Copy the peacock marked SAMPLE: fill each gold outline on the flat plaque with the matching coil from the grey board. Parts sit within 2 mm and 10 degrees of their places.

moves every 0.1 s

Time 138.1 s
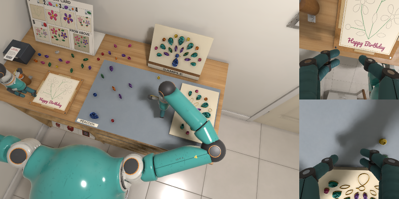C567 R522735338500600500521500598046t500468646i512531647m488531647e568686280 L349724353500600500599500486040t500529645i512472647m488472647e301685300

R438501497500503501500
R437501497500503500500
R437500498500503500500
R438500498500504501500
R438500497500504501500e463495549
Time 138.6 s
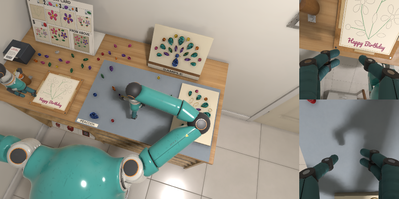C567 R487735337501600500527500596046t500468646i512531647m488531647e555687307 L349724353500600500599500486040t500529645i512472647m488472647e301685300

R437500497500503501500
R438500498500503501500
R437500497500503501500
R439499497500503501500
R442500497500503501500
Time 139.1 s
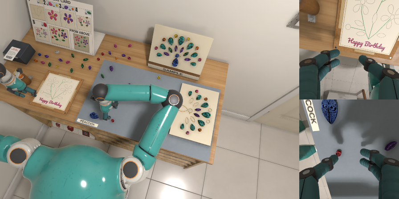C567 R453735335500600500532500595046t500468646i512531647m488531647e527684331 L349724353500600500599500486040t500529645i512472647m488472647e301684300

R447501498500503500500e449492519
R455502498500503500500
R464504498500503501500
R478508499
R489510500
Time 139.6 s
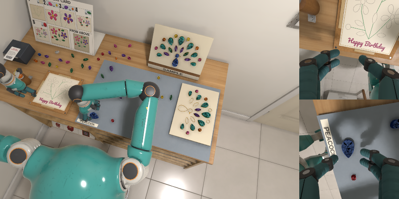C567 R431737334500600500537500593046t500468646i512531647m488531647e506682338 L349724353500600500599500486040t500529645i512472647m488472647e301685300

R496506499
R499502500
hold
hold
hold
hold
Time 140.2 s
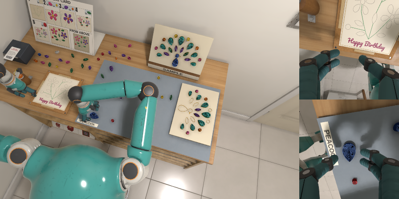C567 R430739334500600500537500593046t500468646i512531647m488531647e505683338 L349724353500600500599500486040t500529645i512472647m488472647e301685300

R498506500t500503499i500498499m500498499
R496513500t500506499i500495499m500495499
R497514500t500502500i500498500m500498500
R499511500t500504500i500496500m500496500
R500507500t500499500i500500501m500501500
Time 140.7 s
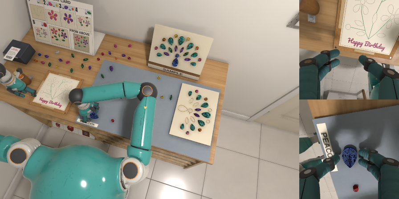C567 R429744334500600500537500593038t500472645i512528647m488527646e504686339 L349724353500600500599500486040t500529645i512472647m488472647e301685300

R500505500t500499500m500501500
R500503500i500501500
hold
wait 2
Rt500504500i500495500m500495500
hold
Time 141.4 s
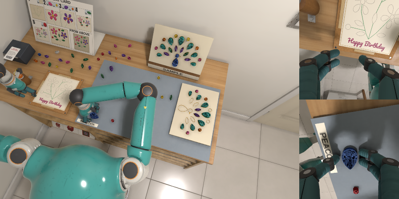C567 R429745334500600500537500593039t500471645i512528647m488528646e504687339 L349724353500600500599500486040t500529645i512472647m488472647e301685300

Rt500504500i500495500
Rt500504500i500495500m500496500
Rt500504500i500495500m500496500
Rt500501500i500495500m500496500
Ri500499500m500499500
Rt500504499i500497499m500498499
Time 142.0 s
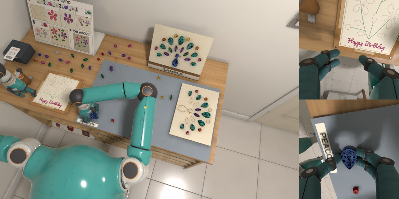C567 R429745334500600500537500593030t500475646i512522647m488522647e504687339 L349724353500600500599500486040t500529645i512472647m488472647e301685300

Rt500507498i500496498m500498499
Rm500497499
R500499500
R500497500i500495499m500496499
R500493500
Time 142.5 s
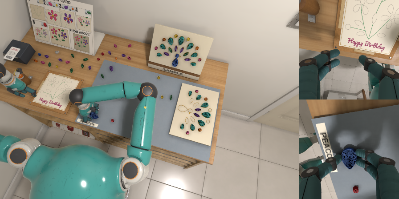C567 R429744334500600500537500593028t500476645i512521647m488522646e504686339 L349724353500600500599500486040t500529645i512472647m488472647e301685300

R500489500
R503484500
R510480500
R525482502
R543488503500499500500
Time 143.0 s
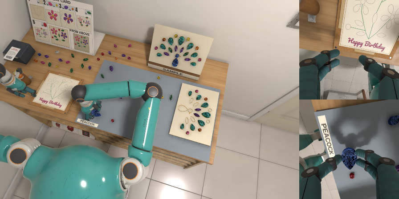C567 R437735334500600500537500593028t500476645i512521647m488522646e509682337 L349724353500600500599500486040t500529645i512472647m488472647e301685300

R557495504e554500481
R563499505500499500500e560503474
R565500505500498499500e559506469
R564501504e557506463
R565500505500499499500
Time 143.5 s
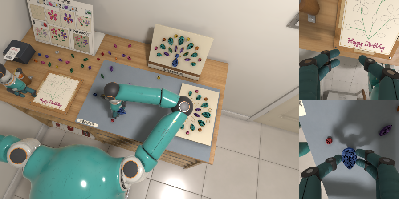C567 R471735337499600500534500594028t500476645i512521647m488522646e541684322 L349724353500600500599500486040t500529645i512472647m488472647e301685300

R565500505500498500500
R565500505
R565500504499499499500
R565500505499499499500
R564500505500498499500
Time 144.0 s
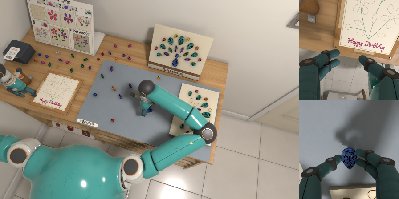C567 R507735340499600499532501595028t500476645i512521647m488522646e563687295 L349724353500600500599500486040t500529645i512472647m488472647e301685300

R564500505
R564500505500498500500
R562500505
R559500504500498499500
R552501504
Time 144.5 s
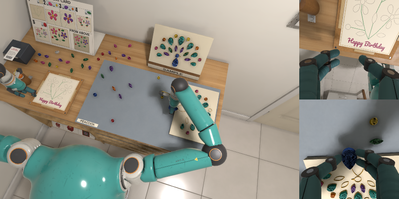C567 R541735342500600500529501596028t500476645i512521647m488522646e569686275 L349724353500600500599500486040t500529645i512472647m488472647e301685300

R543503503
R530507503500499500500
R517511502
R507509501
R502504500
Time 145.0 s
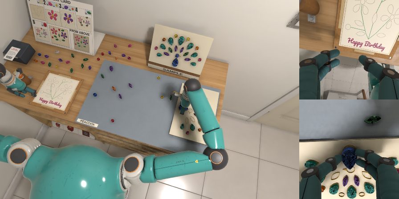C567 R553739343499600499528501596028t500476645i512521647m488522646e570686271 L349724353500600500599500486040t500529645i512472647m488472647e301685300

hold
hold
R500503501501501500500
R499505502501502500500
R499505501
R499503501
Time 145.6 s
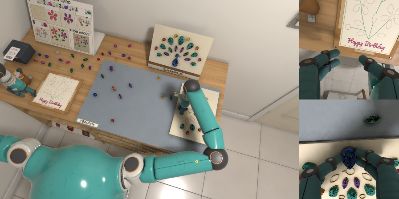C567 R552740344500600500530500596028t500476645i512521647m488522646e570687271 L349724353500600500599500486040t500529645i512472647m488472647e301685300

R500502500
R500502500
R500502500
hold
R500500500
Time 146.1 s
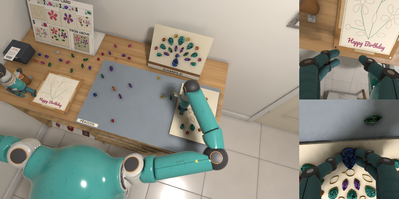C567 R552741344500600500530500596028t500476645i512521647m488522646e570687271 L349724353500600500599500486040t500529645i512472647m488472647e301685300

hold
Rt500504499i500496499m500497499
Rt500501500i500499500m500499500
Rt500499500i500501500m500501500
Rt500498500i500502500m500502500
Rt500497500i500504500m500504500
Rt500496500i500505500m500505500
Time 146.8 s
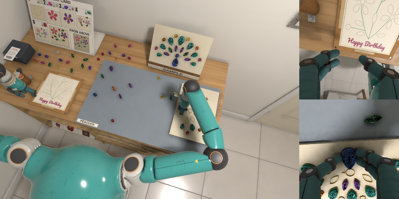C567 R552741344500600500530500596032t500474645i512523647m488523646e570687271 L349724353500600500599500486040t500529645i512472647m488472647e301685300

Ri500505500
Rm500503500
hold
Rm500501500
hold
R500497500
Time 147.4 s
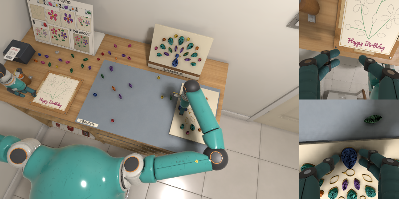C567 R552741344500600500530500596040t500471645i512528647m488528647e570687271 L349724353500600500599500486040t500529645i512472647m488472647e301685300

R500494500
R500491500
R498489500
R489488502
R477490504e498499512
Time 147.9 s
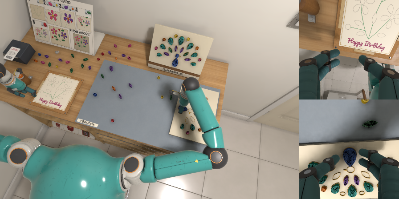C567 R549736344500600500530500595040t500471645i512528647m488528647e569686272 L349724353500600500599500486040t500529645i512472647m488472647e301685300

R461494507e497499519
R449498509e494501530
R442500510e492505537
R438500511e488504542
R436500511500499500500e483503547
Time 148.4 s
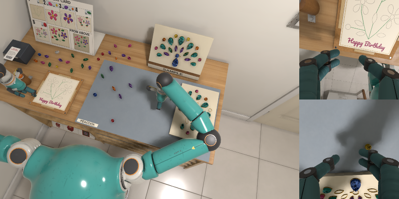C567 R519735350500600500529500596040t500471645i512528647m488528647e566688288 L349724353500600500599500486040t500529645i512472647m488472647e301684300

R436500511e478503549
R436501512e473501549
R437500512
R436499511
R436500511
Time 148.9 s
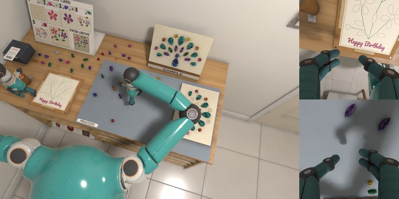C567 R484735355500600500529500596040t500471645i512528647m488528647e549688315 L349724353500600500599500486040t500529645i512472647m488472647e301684300

R436500511
R435500512e449496537
R435500512e447496532
R437500511e445497527
R439500510500499501500e444497522
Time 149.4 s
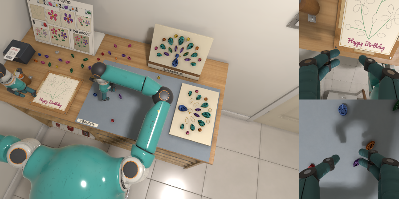C567 R449735362500600500529500596040t500471645i512528647m488528647e521687334 L349724353500600500599500486040t500529645i512472647m488472647e301684300

R444501510
R452502508
R462504506
R476508504
R487510503
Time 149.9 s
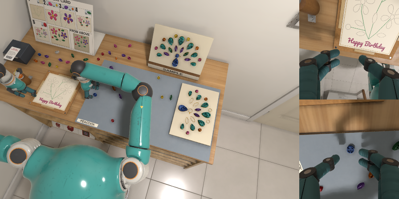C567 R428737365500600500528500596040t500471645i512528647m488528647e499688340 L349724353500600500599500486040t500529645i512472647m488472647e301685300

R496507501500500500500
hold
hold
R500500500
R500501500t500504500i500495500m500496500
R500507501t500505500i500494500m500495500
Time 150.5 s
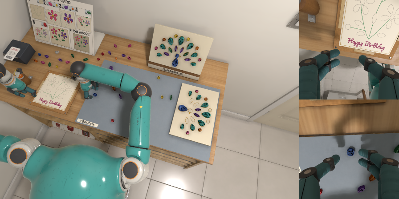C567 R427739365500600500528500596037t500473645i512526647m488527646e498689340 L349724353500600500599500486040t500529645i512472647m488472647e301685300

R501513501t500505500
R500514500t500505500i500495500m500495500
R500511500t500502500i500498500m500499500
R500508500t500505498i500495498m500496499
R500505500t500501500i500498500m500499500
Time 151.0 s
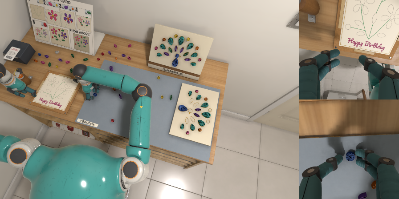C567 R428745365500600500528500596025t500479645i512520646m488521646e498692341 L349724353500600500599500486040t500529645i512472647m488472647e301685300

R500503500t500504499i500496499m500497499
Rt500499500i500500501m500500501
Rt500503499i500497499m500497499
Rt500498501i500502501m500500501
Rt500502501i500497500m500497500
Rt500502501i500496500m500497500
Rt500504500m500495500
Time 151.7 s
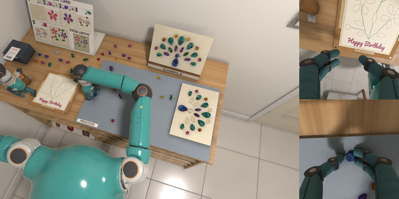C567 R428745365500600500528500596018t500482645i512516646m488518646e498693341 L349724353500600500599500486040t500529645i512472647m488472647e301685300

Rt500505500i500495500m500496500
Rt500504500i500496500m500496500
Rt500502500i500496500m500495500
Ri500499500m500499500
Rt500505498i500498499m500497499
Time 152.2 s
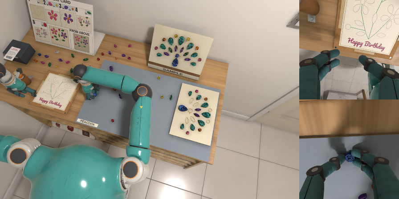C567 R428745365500600500528500596013t500484646i512513647m488515647e498693341 L349724353500600500599500486040t500529645i512472647m488472647e301685300

R500500500i500497498
R500498500t500507497i500496498m500496498
R500495500t500506498m500495498
R500490500i500497499
R501487500
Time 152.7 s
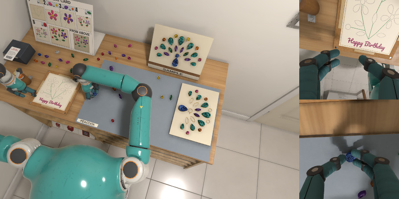C567 R428742365500600500528500596011t500485645i512512646m488515646e498692341 L349724353500600500599500486040t500529645i512472647m488472647e301685300

R507482499e505487497
R517479497
R534484494
R550492490
R559498489
